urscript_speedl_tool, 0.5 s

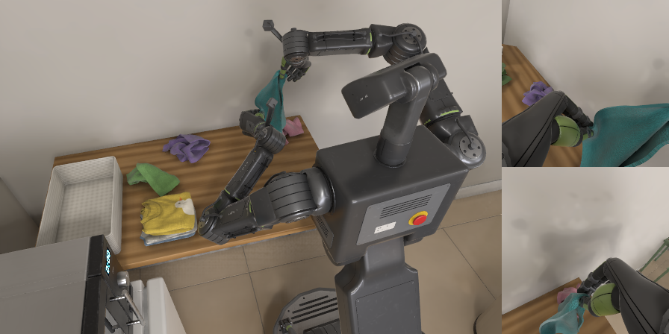R 83 614 1042, -36 89 29, 61 0 79, 0, tips 10 38 125, 21 52 126, 4 54 128, -13 47 122, -28 49 110. L 2 742 1003, 32 37 87, 94 0 -34, 0, tips 14 -40 125, 20 -52 126, 4 -51 126, -13 -47 122, -28 -49 110. Base. Camera 1863, -2 71 71, 100 3 0

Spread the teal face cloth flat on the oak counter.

speedl(in_tool([-0.007, -0.002, -0.001, 0.05, -0.02, -0.17]), a=5) # right
rq_move(255) # right
set_thumb([0.000, 0.000, 0.000]) # right
set_index([0.000, 0.000, 0.000]) # right
set_middle([0.000, 0.000, 0.000]) # right
set_ring([0.000, 0.000, 0.000]) # right
set_little([0.000, 0.000, 0.000]) # right
speedl(in_tool([0.009, -0.015, -0.032, -0.15, -0.12, 0.09]), a=5) # left
rq_move(255) # left
set_thumb([0.000, 0.000, 0.000]) # left
set_index([0.000, 0.000, 0.000]) # left
set_middle([0.000, 0.000, 0.000]) # left
set_ring([0.000, 0.000, 0.000]) # left
set_little([0.000, 0.000, 0.000]) # left
set_base([0.000, 0.000, 0.000])
